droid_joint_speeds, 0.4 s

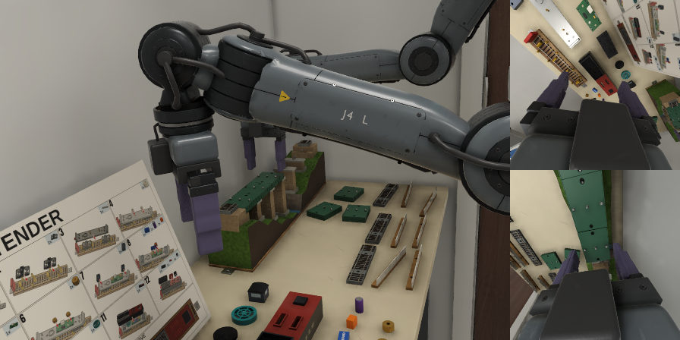R joints 25 4 9 66 -21 -91 -72, 571 -306 157, 1 0 -100, 99 -13 1, 66. L joints 13 5 -5 101 15 -114 25, 489 262 265, 0 0 -100, 57 -82 0, 94. Torso joints 717. Base. Camera 237 781 516, 30 -90 -31, -95 -29 -9

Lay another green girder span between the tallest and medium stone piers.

[-0.42, -0.09, 0.27, 0.61, -0.16, -0.19, -0.08, 0.34, 0.00, 0.00, 0.00, 0.00, 0.00, 0.00, 0.00, 0.00, 0.000, 0.000, 0.000, 0.000]
